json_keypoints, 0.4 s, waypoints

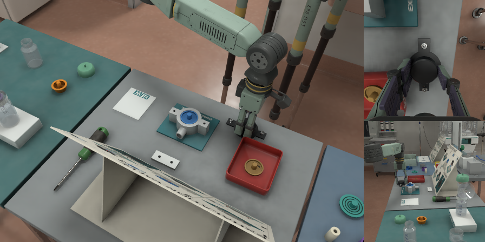R 556 272 26, 0 0 -100, -95 -32 0, 48. Camera 1087 562 734, -44 -46 -77, -74 68 2
{"arm": {"points": [556.4, 271.4, 146.1, 588.6, 282.5, 26.1, 524.1, 260.9, 26.1]}}

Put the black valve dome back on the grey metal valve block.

{"arm": {"points": [556.1, 271.3, 162.9, 584.1, 281.1, 43.0, 528.6, 262.4, 42.9]}}
